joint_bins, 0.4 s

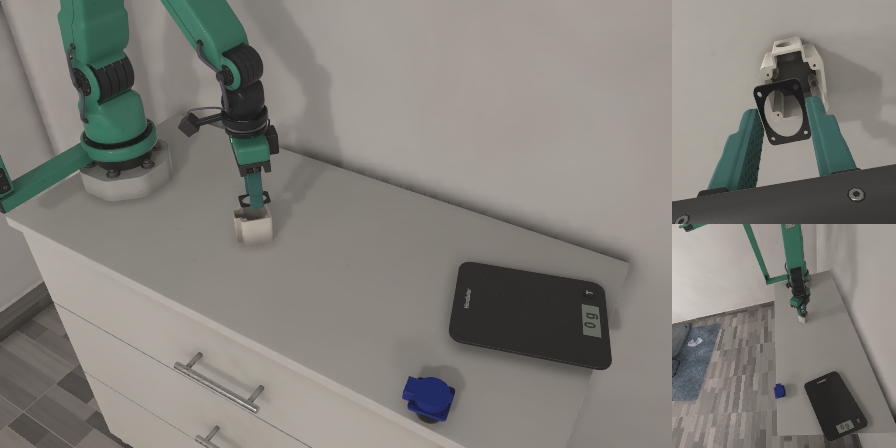R joints 4 10 128 42 -52, 338 -22 95, 0 0 -100, -74 67 0, 33. Camera 877 -633 679, -41 66 -63, 85 52 -1

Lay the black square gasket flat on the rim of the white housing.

127 136 135 113 132 74
